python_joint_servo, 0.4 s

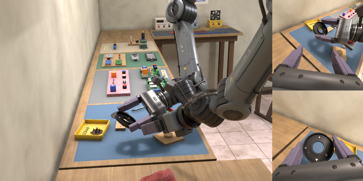R joints 27 6 -125 55 69 -37 -141, 405 13 99, 92 25 -31, 36 -85 38, 81. L joints 28 55 -105 96 27 6 -138, 321 148 132, 50 -71 -50, -82 -57 1, 80. Torso joints 668. Base. Camera 425 1007 544, -5 -94 -33, -100 7 -4
right.servo_j([0.467, 0.099, -2.174, 0.954, 1.210, -0.653, -2.459])
right.gripper.move(0.081)
left.servo_j([0.491, 0.952, -1.836, 1.677, 0.466, 0.098, -2.404])
left.gripper.move(0.080)
torso.move(0.668)
base.move(0.000, 0.000, 0.000)

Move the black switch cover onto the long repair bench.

right.servo_j([0.450, 0.100, -2.157, 0.936, 1.228, -0.604, -2.497])
right.gripper.move(0.073)
left.servo_j([0.490, 0.951, -1.836, 1.676, 0.467, 0.098, -2.404])
